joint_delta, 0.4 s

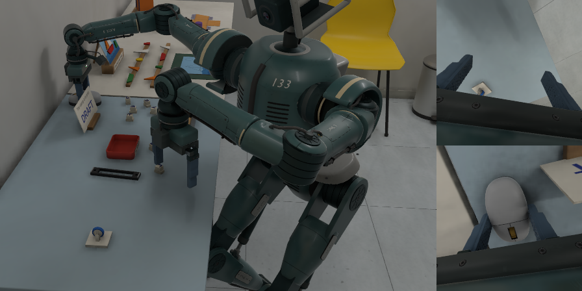R joints 61 103 -71 79 -81 86 -159, 265 -664 809, -4 4 -100, 70 71 0, 57. L joints 99 18 -80 96 -80 102 -100, 416 21 927, 0 0 -100, 0 100 0, 110. Torso joints 246. Base. Camera 1014 803 1585, -58 -63 -52, -74 67 3

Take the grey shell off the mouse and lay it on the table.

R503503516501496518501490 L500503499511491496496464 B500500500
